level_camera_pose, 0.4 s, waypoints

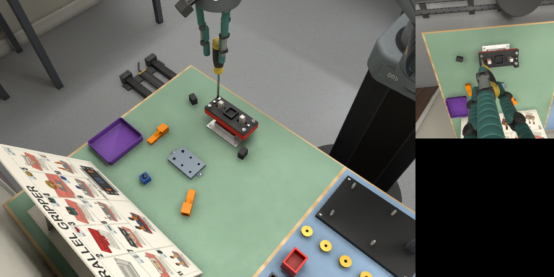R 4 570 652, -1 100 0, 99 1 -10, 34. Base. Camera 809, -3 82 57, 100 3 0
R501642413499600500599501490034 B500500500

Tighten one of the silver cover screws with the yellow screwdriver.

R501644413499600500598500479022
